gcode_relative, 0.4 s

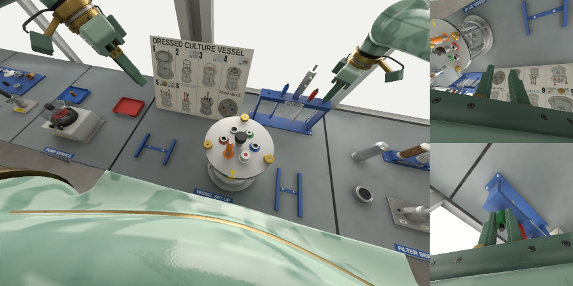R 597 -279 1017, 0 0 -100, -84 54 0, 16. L 374 280 1144, 0 -42 -91, 50 79 -36, 26. Base. Head 15 62. Camera 119 16 1384, 46 12 -88, 25 -97 0

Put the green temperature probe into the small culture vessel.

T1 G91 G1 X-0.6 Y-0.4 Z55.4 A0.0 B0.0 C0.0 S0.1
